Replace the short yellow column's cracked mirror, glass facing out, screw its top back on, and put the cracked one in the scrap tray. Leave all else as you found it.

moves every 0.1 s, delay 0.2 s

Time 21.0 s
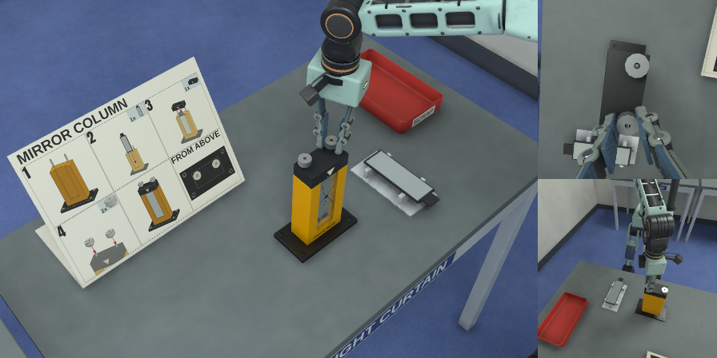C549 R535724464499600500403499523024e615636430

R503503499499458498500
R503503499499474499510
R503503499499494499509
R502502500500512499500
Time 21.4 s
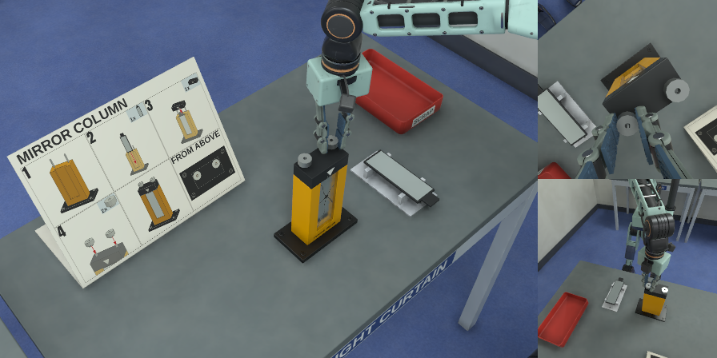C549 R535724464499600500410499457024e617639433

R500502499500531499500
R500502500500545500500
R500502502500551500500
R500502501500552500500
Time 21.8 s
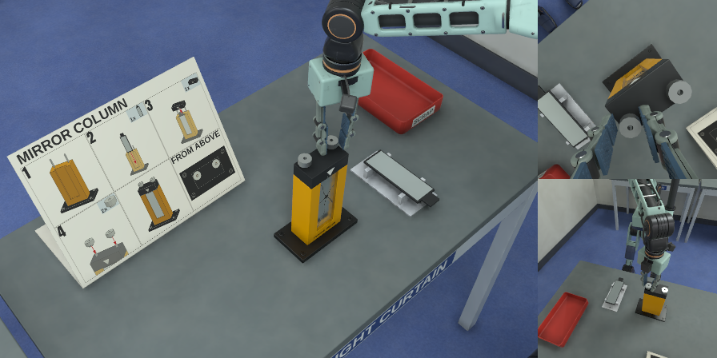C549 R535724463499600499400499493033e616637431

R499502500501552500500
R500502501501552500500
R500502500500552501500
R499502499500552501500e498496493
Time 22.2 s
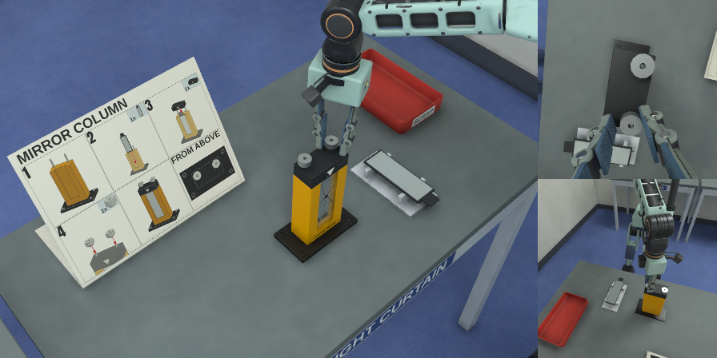C549 R535724464500600500418500558033e613635427

R499501499500552501500
R499501499500552500500
R498501500500553500500
R498501500500553500500
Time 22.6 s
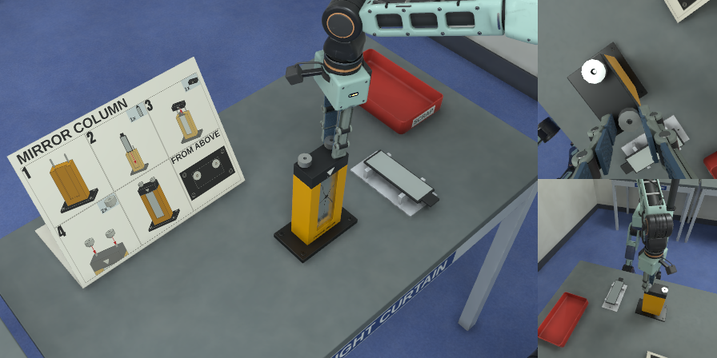C549 R536724464499600499482500598033e612633424

R499501500501552500500
R499501500501551500500
R499501500501552501500
R499501501500552501500
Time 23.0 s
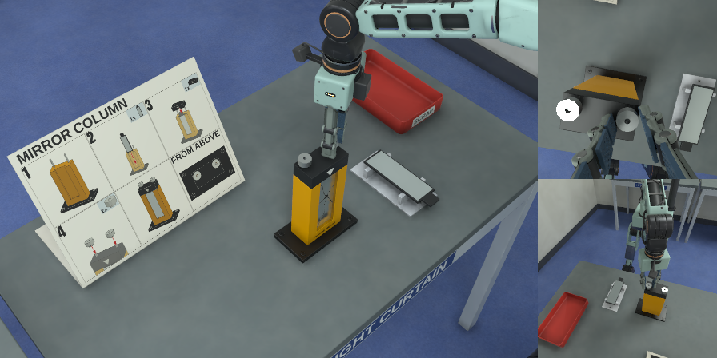C549 R536724463500600500557500582033e609632419

R499501501500553500500
R499501501500553500500
R500501500501552500500
R501501501501552500500
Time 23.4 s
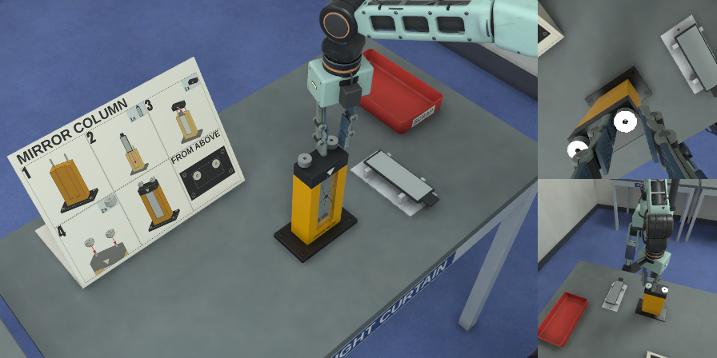C549 R535724463500600500600500509033e606631415

R500501499500553500500
R499501500500552501500
R499501500500552501500
R500501500500549500500
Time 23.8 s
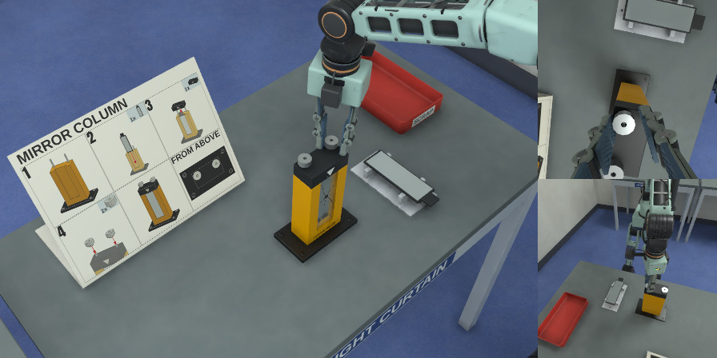C549 R535724463500600500583500444033e603631411

R500501499500538500500
R500501499500525500500
R500501499500513500500
hold
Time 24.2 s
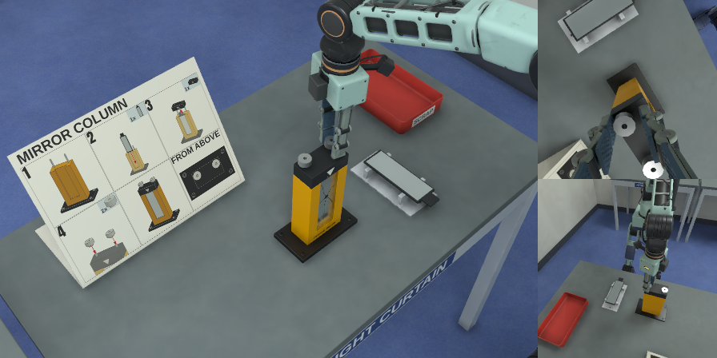C549 R535724464500600500533500406033e601632408

hold
R500500500500491500467
R500500500500481500500
R500500499500467500500e507499508
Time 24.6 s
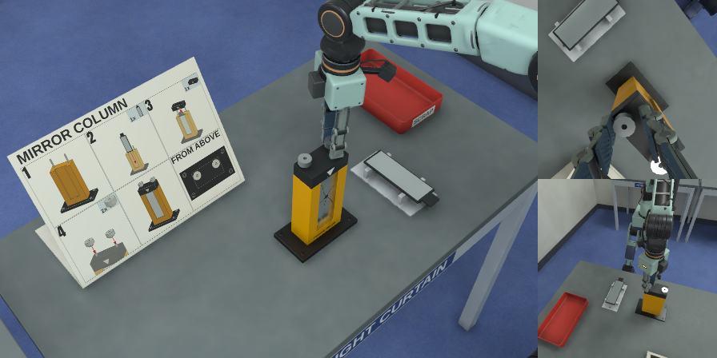C549 R535724464500600500527500404033e601632408

R501500496500454499500
R501500496500448499500
R501500496499446499500
R501500496499446499500
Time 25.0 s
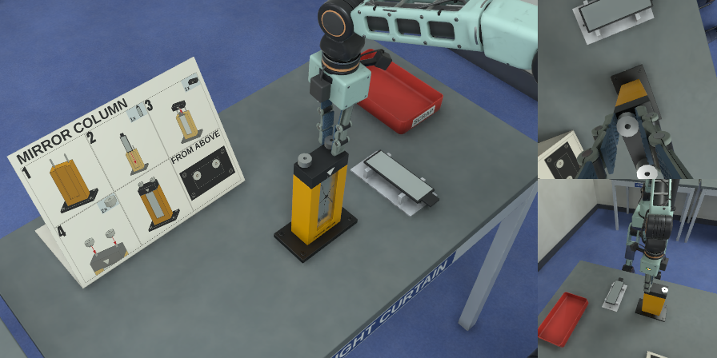C549 R535724465500600501579501438024e603631412

R502500496499446499500
R502500496499447499500
R502501496499446499500
R503501496499447499500
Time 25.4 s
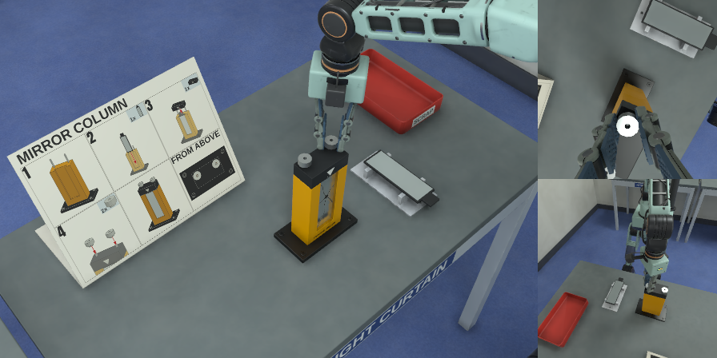C549 R535724465499600501600501502024e606631415

R503501496500446498500
R503501496500446498500
R503501496499446498500
R503501497499447498500
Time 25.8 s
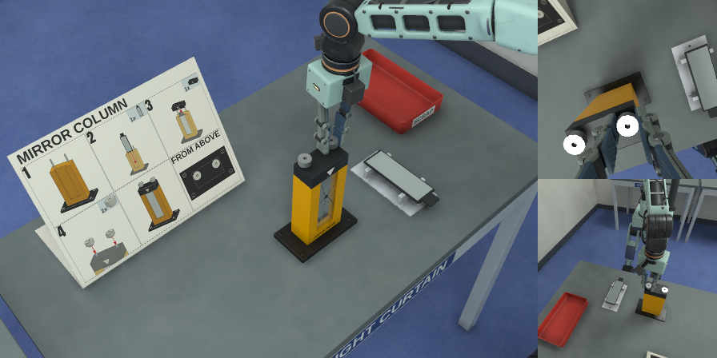C549 R535724464499600501570500572024e609632419

R504501497500447498500e507504513
R504501497500446498500
R504501498500447498500
R504502498500447498500
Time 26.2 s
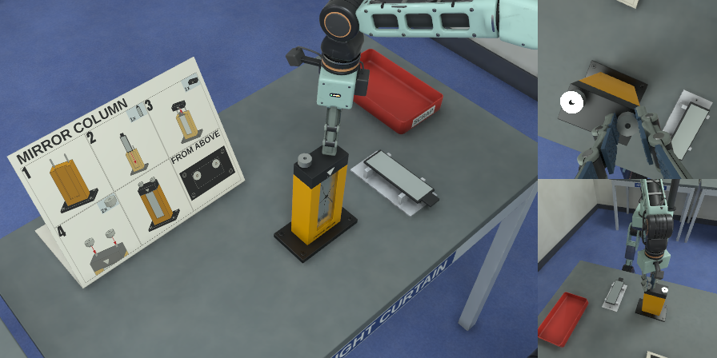C549 R534724464498600500499500600024e612633424

R504502498500447498500
R504502498500446499500
R504502499500446499500
R504502499500447498500
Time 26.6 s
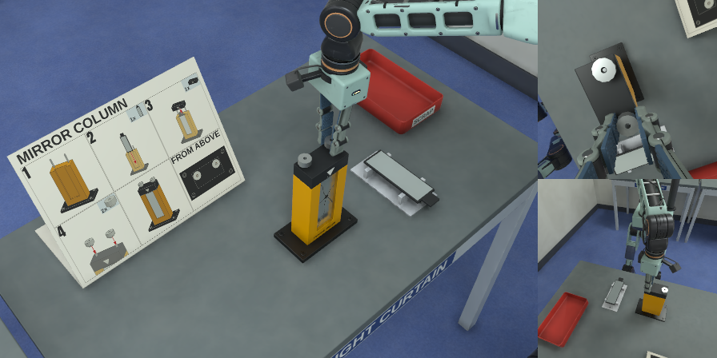C549 R534724464499600500429499570024e614635428

R504502499500447498500
R503502499500447498500
R503502499500449498500
R503502499500460498500
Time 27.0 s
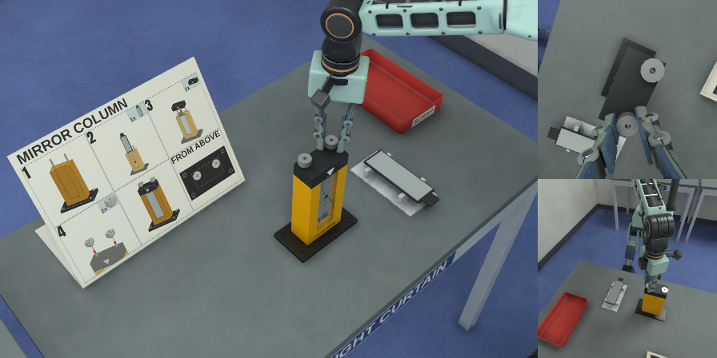C549 R535724464499600500400499500024e616637431

R503502499499473499500
R503502499499486499500
hold
hold
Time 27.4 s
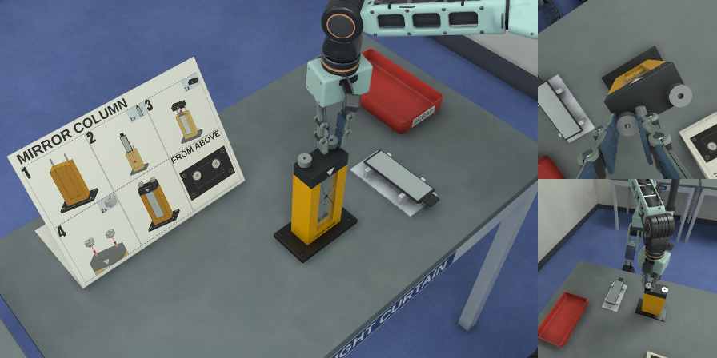C549 R535724464499600500413499451024e617638433

R503500499
R503499499
R503498499
R503497499
Re501502503
hold
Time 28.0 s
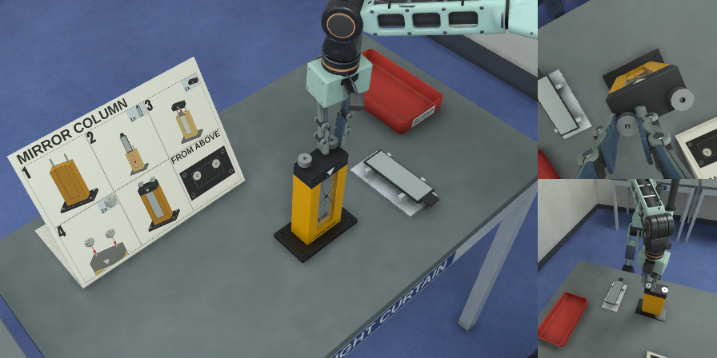C549 R535724464499600500413499450024e617638433

hold
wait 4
R503500499
R503502499500501499510
R503502499500507499509
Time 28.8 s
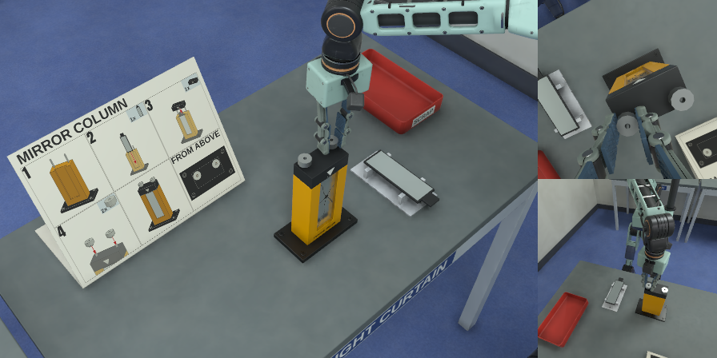C549 R535724464499600500413499450024e617639434

R503502499500516499500
R500502500500527500500
R499502501500536500500
R500501502500540500500
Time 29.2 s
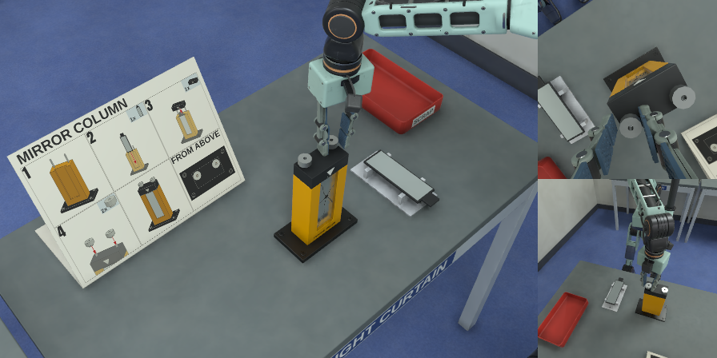C549 R535724463500600499404499472033e617638432

R500501502500540500500
R499501501500540500500
R499501500500539500500
R500501500501532500500
